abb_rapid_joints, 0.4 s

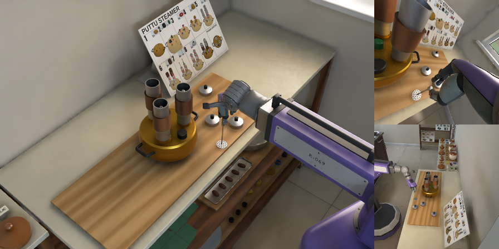R joints -15 89 20 -26 -62 47, 640 100 152, 0 0 -100, 91 -42 0, 18, tips 15 31 122, 24 64 123, 6 64 123, -9 31 78, -18 32 70. Torso joints 700. Base. Camera -201 689 1148, 62 -33 -71, -48 -88 -1
MoveAbsJ [-15.4,89.1,20.0,-26.3,-61.9,47.2], vmax, fine, tool0;
g_MoveTo 17.8;
Set_thumb [14.9,31.3,122.2];
Set_index [23.8,64.0,123.1];
Set_middle [6.3,64.1,122.7];
Set_ring [-8.9,31.3,78.4];
Set_little [-18.3,32.0,70.1];
Set_torso [700.1];
Set_base [0.0,0.0,0.0];

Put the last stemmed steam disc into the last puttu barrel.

MoveAbsJ [-15.4,88.4,20.3,-26.5,-61.2,47.6], vmax, fine, tool0;
g_MoveTo 17.4;
Set_thumb [14.7,31.2,122.2];
Set_index [23.8,63.7,122.8];
Set_middle [6.2,63.6,122.7];
Set_ring [-9.2,30.9,77.9];
Set_little [-17.8,32.7,70.1];
Set_base [0.1,0.0,0.0];
